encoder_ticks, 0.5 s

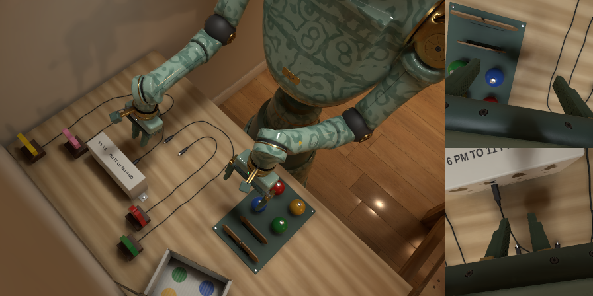R joints 22 2 -6 77 32 -98 36, 511 -220 87, 26 0 -96, 0 -100 0, 28. L joints 11 -4 -20 103 37 -122 61, 423 116 146, 26 0 -96, 0 -100 0, 110. Torso joints 483. Base. Camera 771 270 1126, -36 -26 -90, -71 70 8
2301,2066,1977,2925,2414,930,2459,28,2174,2008,1820,3221,2465,662,2740,110,483,0,0,2048

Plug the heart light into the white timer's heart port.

2096,2138,2044,3163,2497,883,2430,28,2174,2008,1820,3221,2465,662,2740,110,483,0,0,2048
